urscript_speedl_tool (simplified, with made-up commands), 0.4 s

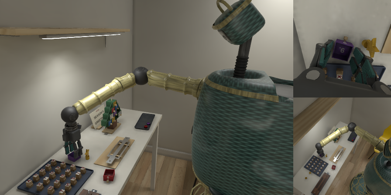R -386 677 928, 0 100 0, 87 0 -50, 58. Base. Camera 722, 1 34 94, 100 -3 0

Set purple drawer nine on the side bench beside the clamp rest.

speedl(in_tool([0.001, 0.000, 0.031, 0.00, 0.00, 0.00]), a=5)
rq_move(122)
set_base([0.000, 0.000, 0.000])
